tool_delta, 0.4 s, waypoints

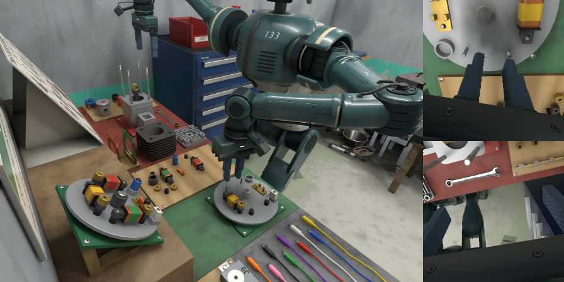R -227 265 1013, 0 100 0, -62 0 79, 110. L 81 459 549, 0 100 0, -91 0 -41, 23. Base. Camera 525, 3 54 84, 100 -5 0

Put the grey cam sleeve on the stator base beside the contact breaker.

L423627501499499552500 B500500500
